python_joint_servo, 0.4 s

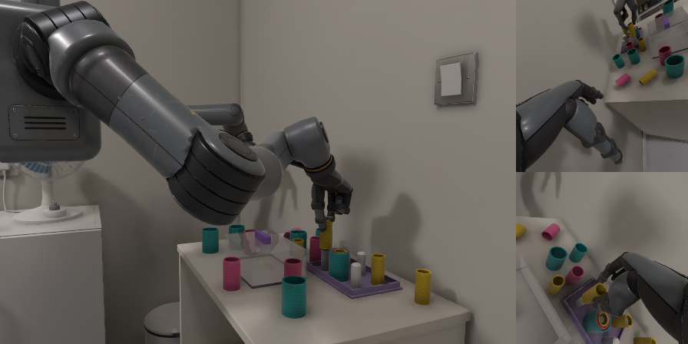R joints 26 48 -39 111 33 -64 37, 594 -161 113, 1 2 -100, 96 29 2, 11, tips 16 27 123, 25 63 125, 6 45 63, -14 43 56. L joints 49 59 -42 77 98 -64 -43, 659 283 150, -1 1 -100, -50 87 1, 96, tips 17 13 122, 29 -106 123, 6 -107 125, -18 -107 121. Torso joints 670. Camera 26 -845 319, 49 87 -10, 87 -49 1
right.servo_j([0.461, 0.843, -0.683, 1.938, 0.581, -1.118, 0.640])
right.gripper.move(0.011)
right.move_thumb(0.016, 0.027, 0.123)
right.move_index(0.025, 0.063, 0.125)
right.move_middle(0.006, 0.045, 0.063)
right.move_ring(-0.014, 0.043, 0.056)
left.servo_j([0.857, 1.028, -0.741, 1.348, 1.702, -1.122, -0.755])
left.gripper.move(0.096)
left.move_thumb(0.017, 0.013, 0.122)
left.move_index(0.029, -0.106, 0.123)
left.move_middle(0.006, -0.107, 0.125)
left.move_ring(-0.018, -0.107, 0.121)
torso.move(0.670)

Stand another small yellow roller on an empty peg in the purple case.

right.servo_j([0.429, 0.811, -0.715, 1.882, 0.526, -1.053, 0.637])
right.gripper.move(0.000)
right.move_thumb(0.019, 0.038, 0.121)
right.move_index(0.024, 0.053, 0.122)
right.move_ring(-0.013, 0.043, 0.056)
left.servo_j([0.858, 1.028, -0.741, 1.347, 1.702, -1.122, -0.755])
